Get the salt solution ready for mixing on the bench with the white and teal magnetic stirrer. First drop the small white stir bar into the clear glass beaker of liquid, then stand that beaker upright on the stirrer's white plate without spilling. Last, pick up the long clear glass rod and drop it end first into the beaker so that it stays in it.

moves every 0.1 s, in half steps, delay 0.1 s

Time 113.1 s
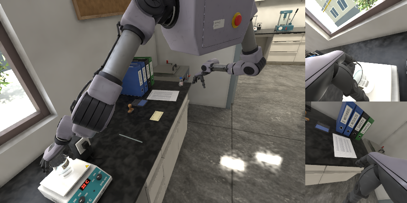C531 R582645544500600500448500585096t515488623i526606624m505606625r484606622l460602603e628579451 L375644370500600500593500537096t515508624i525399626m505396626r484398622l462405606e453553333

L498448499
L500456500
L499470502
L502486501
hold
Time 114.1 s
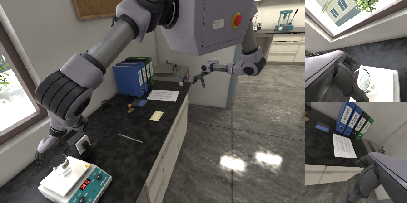C531 R582645544500600500448500585096t515488623i526606624m505606625r484606622l460602603e627579451 L375633370500600500593500537095t515508624i525399626m505398626r484398622l462404606e445539328

Lt500502500i500498500m500521495r501515500l500501500
Lt500503499i500497499m500546479r503540490l506527503
Lt500504499m500551457r504558462l511552486
Li500498499m500533458r503544448l510552461
Lm500513475l505528452
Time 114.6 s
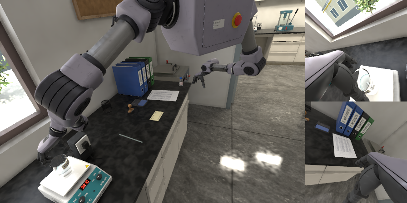C531 R582645543500600500448500585096t515488623i526606624m505606625r484606622l460602603e627579451 L375633370500600500593500537072t515511623i526398626m505451594r489451599l471447603e445539328

hold
Lm500501495r500501494l500500490
Lt500499500i500498499r500500496l500500496
L509500509500506500500t500496501i500502499m500500496
L518500521500514500500t500493501i499505499
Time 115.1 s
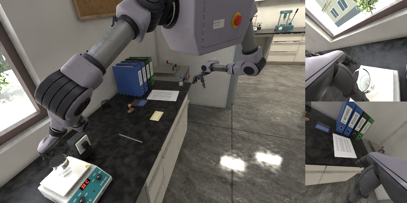C531 R582645543500600500448500585096t515488623i526606624m505606625r484606622l460602603e627579451 L376633370500600500593500536068t515511623i525401626m505456575r489460567l473463560e445539328

L530500537500524500500t500490501i499508499
L539500551502532501500t500489500i499509498
L545500556502536501500t500489497i499509494
L547500560500538500500t500489492i499510490
L547502560500538500500t500490488i499509487
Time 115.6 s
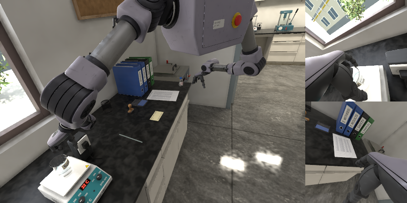C531 R582645543500600500448500585096t515488623i526606624m505606625r484606622l460602603e627579451 L384633381500600500599500512045t515496623i524414622m505456574r489460566l473463560e451542327

L548500563501540498500t500490487i499509490
L548500563501540498500t500490491i499509494
L548500563502540501500t500490496i499510498
L550502563502538501500t500490499i499505500
L547500560501538498500t500495500i499505500
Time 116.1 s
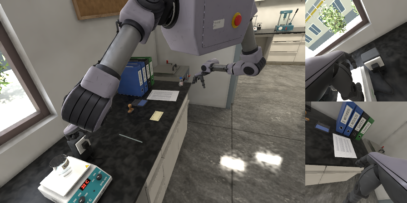C531 R582645544500600500448500585096t515488623i526606624m505606625r484606622l460602603e627579451 L397633397499600500597500477022t515479609i523430609m505456574r489460566l473463560e460551327

L546500562501540498500i500503500
L548500563500540500500
L551500562500540500500t500499500
L549500561501540498500t500501500
L547500560501540498500t501498499i500504499m500500499r500500499l500500499
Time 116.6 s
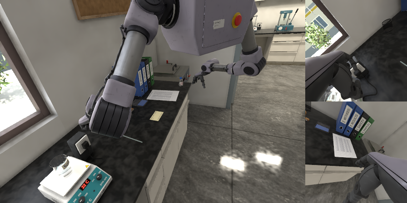C531 R582645544500600500448500585096t515488623i526606624m505606625r484606622l460602603e627579451 L411633414500600500581500442015t515475609i523434610m505456574r489460566l473463560e470561332

L546500562500538500500t500499500i500501500m500501500r500499500l500499500
L546500562500538500500t500498499i500502499m500500499l500500499
L548500563501540498500t500499500i500498500m500500501r500500501l500500501
L547504560501540498500
L543512555500540500500i500498501
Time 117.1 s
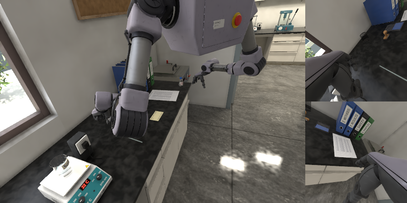C531 R582645543500600500448500585096t515488623i526606624m505606625r484606622l460602603e627579451 L422633429500600500559500419013t516473608i523435609m505457574r489460566l473462559e479572342

L539528549500540500500
L533540543500540500500r500500499
L530556537501540498500
L524570531501540498500
L522580526500540500500
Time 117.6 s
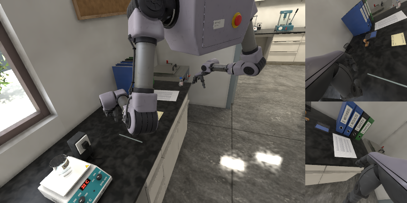C531 R582645544500600500448500585096t515488623i526606624m505606625r484606622l460602603e627579451 L431643440500600500528500404014t516473608i523434610m505457575r489460566l473462560e484580354

L519584524500540500500
L519586524500538500500
L517586523500538500500
L517582523500538500500
L516572520500534500500
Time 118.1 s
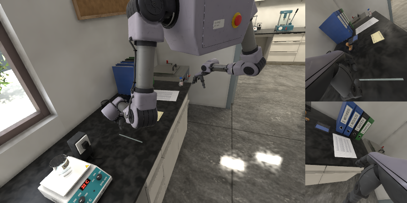C531 R582645544500600500448500585096t515488623i526606624m505606625r484606622l460602603e627579451 L436666447500600500493500400014t516473608i523434610m505457575r489460566l473462560e481584371

L514560517500528500500
L509542512500520500500
L503524506500512500500
hold
hold
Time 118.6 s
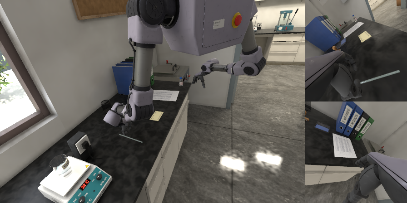C531 R582645544500600500448500585096t515488623i526606624m505606625r484606622l460602603e627579451 L439677450500600500474500403014t516473608i523434610m505457575r489460566l473462560e478585380

hold
L501518498
L501536498
L501548498
L498546499
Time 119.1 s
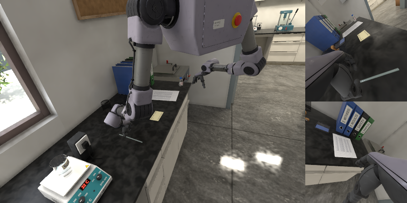C531 R582645544500600500448500585096t515488623i526606624m505606625r484606622l460602603e627579451 L439682450500600500474500403014t516473608i523434610m505457575r489460566l473462560e476585385

L498540499
L498530499
L500524500
L500522500
L500514500
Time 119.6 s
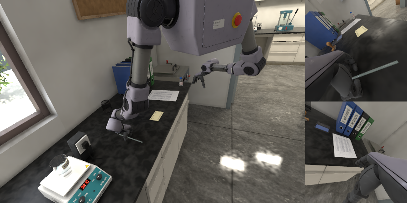C531 R582645543500600500448500585096t515488623i526606624m505606625r484606622l460602603e627579451 L439691450500600500474500403014t516473608i523434610m505457575r489460566l473462560e472584393

hold
hold
Lt500499501i500501501
Lt500496501i500504501
hold
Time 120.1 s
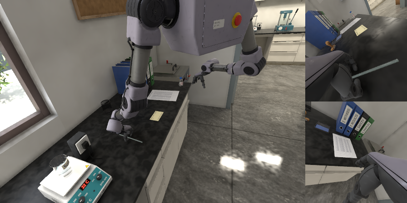C531 R582645543500600500448500585096t515488623i526606624m505606625r484606622l460602603e627579451 L438692450500600500474500403013t516473608i523435609m505457575r489460566l473462560e472584393

Lt500496500i500504500
Li500505500
hold
Lt500498501i500504501
Lt500498501i500504501
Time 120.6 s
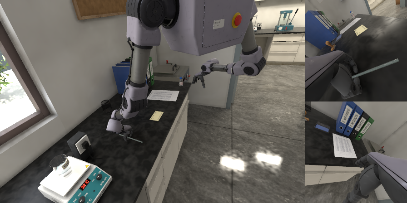C531 R582645544500600500448500585096t515488623i526606624m505606625r484606622l460602603e627579451 L438692450500600500474500403004t516468608i522442609m505457575r489460566l473462560e472584393

Lt499497501i499504501
Lt499497500i499504500
Lt499496500i499505500
hold
Lt500499500i500501500m500500499l500500499
